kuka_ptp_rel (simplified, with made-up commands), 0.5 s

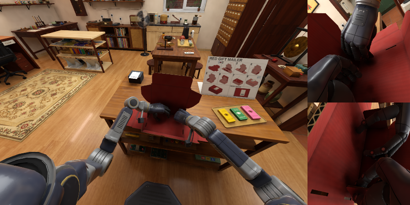R joints 54 44 -90 108 24 -56 -25, 519 -111 845, 56 -26 -78, 43 90 1, 0, tips 12 38 123, 20 49 125, 8 50 124, -12 51 122, -28 69 110. L joints 20 31 -35 83 65 -73 -55, 513 8 848, 11 -35 -93, -29 88 -37, 48, tips 16 -17 124, 21 -80 125, 4 -80 125, -12 -80 122, -27 -82 109. Torso joints 529. Base. Camera 107 12 1393, 70 10 -71, 14 -99 0

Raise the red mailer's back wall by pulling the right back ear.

R: PTP_REL {A1 -0.78, A2 4.22, A3 0.41, A4 -3.77, A5 9.43, A6 5.02, A7 -6.88}
R: GRIP(0.1)
L: PTP_REL {A1 -0.02, A2 0.04, A3 0.00, A4 -0.09, A5 0.03, A6 0.02, A7 -0.03}
L: GRIP(65.6)
L: SET_thumb({thumb_x -0.1, thumb_y 1.1, thumb_z -0.7})
SET_base({forward -0.3, left 0.0, turn_left -0.01})
